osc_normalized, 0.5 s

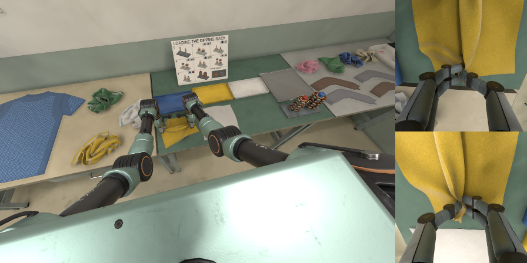R 581 -78 19, 0 4 -100, 100 1 0, 0, tips 0 -6 143, 12 8 145, -12 9 145. L 579 102 35, 2 -5 -100, -100 -1 -2, 0, tips 0 5 142, 12 -6 144, -12 -6 144. Base. Camera 118 -15 769, 47 -11 -88, -23 -97 0

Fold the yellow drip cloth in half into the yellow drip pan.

[0.065, -0.005, 0.001, 0.003, -0.042, 0.000, 1.00, 0.000, 0.000, 0.000, 0.000, 0.000, 0.000, 0.000, 0.000, 0.000, 0.059, -0.003, 0.109, 0.000, 0.000, 0.000, 1.00, 0.000, 0.000, 0.000, 0.000, 0.000, 0.000, 0.000, 0.000, 0.000, 0.000, 0.000, 0.000]
